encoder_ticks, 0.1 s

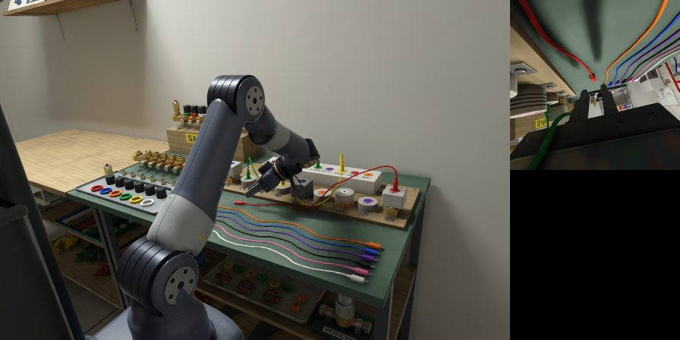R joints 5 49 73 49 85 54, 538 127 912, -20 77 -60, -97 -25 0, 24. Torso joints 431. Base. Camera -235 -432 1362, 77 53 -37, 54 -84 -8
2106,2600,2882,2609,3011,2657,24,431,0,0,2048

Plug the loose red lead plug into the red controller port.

2105,2605,2881,2609,3007,2653,24,431,0,0,2048
